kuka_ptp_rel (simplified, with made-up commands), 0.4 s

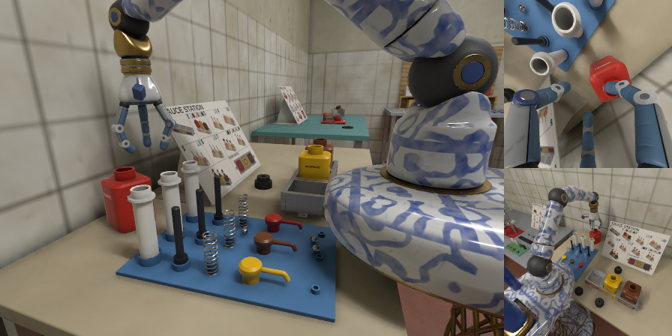R joints -15 45 -19 70 13 67 -15, 626 44 194, -1 -1 -100, 98 21 -1, 60, tips 0 -38 146, 32 19 147, -33 19 146. Torso joints 568. Base. Camera 186 525 314, 35 -89 -29, -93 -36 -2

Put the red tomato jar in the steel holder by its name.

PTP_REL {A1 1.16, A2 11.13, A3 1.35, A4 -17.01, A5 0.81, A6 5.67, A7 3.48}
